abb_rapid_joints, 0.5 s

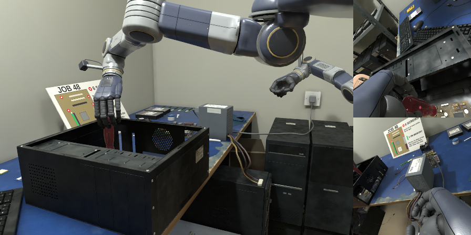R joints 43 59 -37 51 92 -109 -6, 501 -245 217, -61 62 -49, 78 59 -22, 7, tips 17 31 106, 18 63 108, 6 44 74, -10 40 66, -21 39 59. L joints 61 100 -110 60 91 -108 142, 414 542 202, 0 -7 -100, 85 -52 4, 23, tips 15 -30 124, 22 -67 125, 4 -68 125, -13 -62 121, -28 -65 109. Torso joints 663. Base. Camera -416 692 411, 88 -41 -24, -42 -91 -2
T_ROB_R: MoveAbsJ [42.8,58.5,-36.6,51.4,91.8,-109.2,-5.5], vmax, fine, tool0;
T_ROB_R: g_MoveTo 7.5;
T_ROB_R: Set_thumb [17.2,31.0,106.4];
T_ROB_R: Set_index [17.9,63.4,108.0];
T_ROB_R: Set_middle [6.2,43.5,74.2];
T_ROB_R: Set_ring [-9.6,39.8,65.8];
T_ROB_R: Set_little [-21.4,39.0,59.4];
T_ROB_L: MoveAbsJ [61.1,100.1,-110.2,59.9,90.7,-107.8,141.5], vmax, fine, tool0;
T_ROB_L: g_MoveTo 22.5;
T_ROB_L: Set_thumb [15.0,-29.7,123.6];
T_ROB_L: Set_index [21.7,-66.6,124.6];
T_ROB_L: Set_middle [3.5,-68.0,124.8];
T_ROB_L: Set_ring [-12.9,-62.2,121.4];
T_ROB_L: Set_little [-27.9,-65.0,108.9];
Set_torso [663.2];
Set_base [0.0,0.0,0.0];

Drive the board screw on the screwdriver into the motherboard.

T_ROB_R: Set_index [17.2,64.0,107.9];
T_ROB_R: Set_middle [6.1,43.7,74.4];
T_ROB_R: Set_ring [-9.7,39.9,65.9];
T_ROB_R: Set_little [-21.2,39.0,59.4];
T_ROB_L: MoveAbsJ [59.2,99.7,-114.0,56.4,95.0,-106.8,144.8], vmax, fine, tool0;
T_ROB_L: g_MoveTo 7.4;
T_ROB_L: Set_thumb [19.7,-67.2,104.9];
T_ROB_L: Set_index [20.5,-45.4,117.3];
T_ROB_L: Set_middle [4.6,-51.5,117.7];
T_ROB_L: Set_ring [-12.9,-62.6,121.4];
T_ROB_L: Set_little [-27.8,-65.6,108.9];
Set_base [0.1,0.0,0.0];
